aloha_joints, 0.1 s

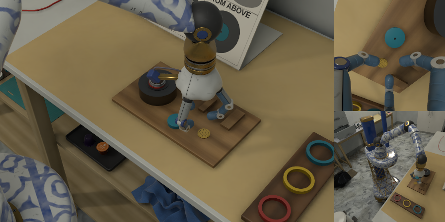R joints 124 -59 118 97 59 63 -57, 533 131 42, -1 0 -100, 86 52 0, 40, tips 0 -28 133, 24 14 132, -24 14 133. Torso joints 508. Base. Camera 193 -510 840, 26 63 -73, 91 -41 -2
[2.167, -1.038, 2.057, 1.689, 1.031, 1.103, -0.990, 0.28, 0.000, -0.028, 0.133, 0.024, 0.014, 0.132, -0.024, 0.014, 0.133, 0.508, 0.000, 0.000, 0.000]

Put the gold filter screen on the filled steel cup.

[2.211, -1.049, 2.060, 1.694, 1.045, 1.094, -1.004, 0.28, 0.000, -0.028, 0.133, 0.025, 0.014, 0.132, -0.025, 0.014, 0.133, 0.508, 0.000, 0.000, 0.000]
